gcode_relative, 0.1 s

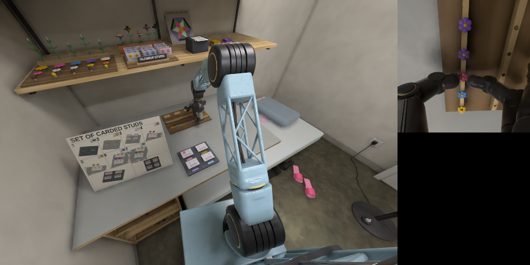R 809 24 811, 6 2 -100, 97 25 6, 12, tips 0 -19 158, 30 115 165, 0 16 160, -30 114 165. Base. Camera 19 186 1496, 67 -15 -72, -22 -98 0

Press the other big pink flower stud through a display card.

G91 G1 X0.0 Y0.0 Z3.5 A0.0 B0.0 C0.0 S8.5
